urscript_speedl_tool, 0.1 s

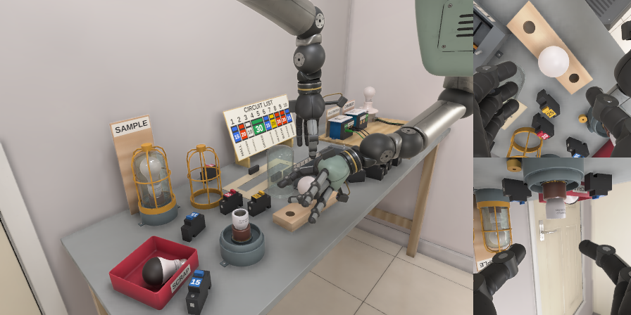R 105 344 616, -93 34 -16, 18 1 -98, 57, tips 0 -38 145, 23 100 131, 0 36 146, -23 99 132. L 185 285 754, 4 100 1, -9 1 -100, 73, tips 0 46 145, 23 -44 147, 0 -44 147, -23 -44 147. Base. Camera 494, -2 38 93, 100 6 0

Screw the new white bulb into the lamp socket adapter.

speedl(in_tool([0.000, 0.000, 0.000, 0.00, 0.00, 0.00]), a=5) # right
rq_move(140) # right
set_thumb([0.000, 0.000, 0.000]) # right
set_index([0.000, 0.000, 0.000]) # right
set_middle([0.000, 0.000, 0.000]) # right
set_ring([0.000, 0.000, 0.000]) # right
speedl(in_tool([-0.002, -0.004, 0.175, 0.00, -0.12, 0.16]), a=5) # left
rq_move(106) # left
set_thumb([0.000, 0.000, 0.000]) # left
set_index([0.000, 0.000, 0.000]) # left
set_middle([0.000, 0.000, 0.000]) # left
set_ring([0.000, 0.000, 0.000]) # left
set_base([0.000, 0.000, 0.00])
